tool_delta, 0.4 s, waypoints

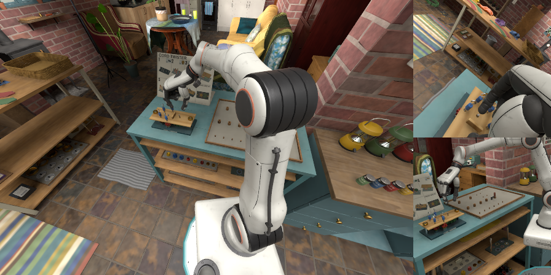R -155 465 583, -8 100 2, -99 -8 15, 23, tips 21 35 176, 22 97 178, 9 62 105, -14 57 94, -30 56 85. Base. Head -6 51. Camera 645, 0 78 62, 100 0 0

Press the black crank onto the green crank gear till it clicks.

R487345487503496556499t500500500i499500500m500500499r500500500l500500500 B500500500 E500500
